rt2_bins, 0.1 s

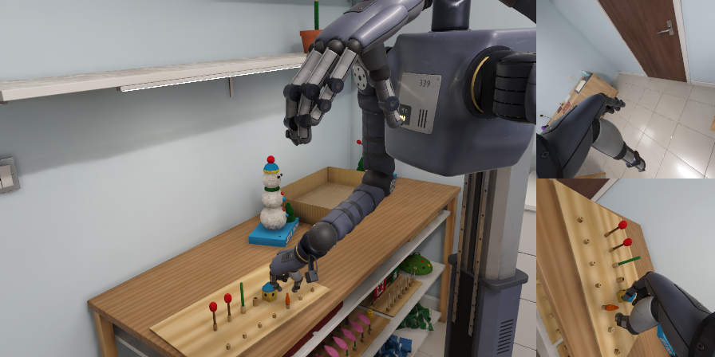R 337 -227 836, -19 -33 -93, 86 -50 0, 14, tips 15 26 124, 15 67 126, 7 43 74, -10 40 66, -21 39 60. L 470 351 1399, 0 0 -100, -100 0 0, 96, tips 15 12 123, 21 -106 124, 4 -106 125, -13 -107 122, -28 -104 102. Camera 694 764 1489, -29 -91 -30, -95 32 -5

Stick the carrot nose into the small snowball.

0 127 127 120 128 128 128 238 128 129 128 128 127 128 128 128 128 128 128 128 128 128 128 128 128 128 128 128 128 0 128 128 128 128 128 128 128 128 128 128 128 128 128 128 128
